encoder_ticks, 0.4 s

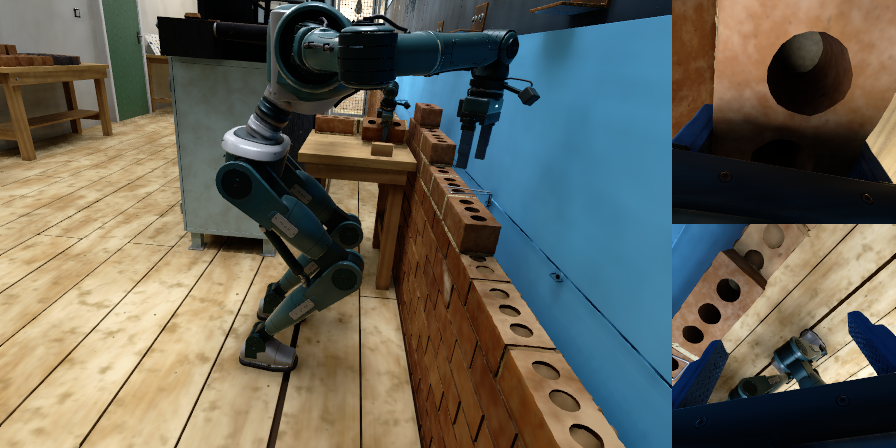R joints 83 72 -77 113 -89 97 -107, 403 -341 807, -1 0 -100, -54 -84 1, 110. L joints 71 98 -96 94 65 -66 7, 298 661 674, -1 39 -92, 0 -92 -39, 85. Torso joints 214. Base. Camera 149 -1144 979, -2 92 -40, 100 5 7
2994,2872,1169,3330,1031,3149,828,110,2852,3160,959,3118,2792,1297,2126,85,214,0,0,2048

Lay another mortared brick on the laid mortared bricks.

2991,2877,1169,3332,1030,3144,825,110,2868,3188,1038,3332,2729,1091,2325,70,215,0,0,2048
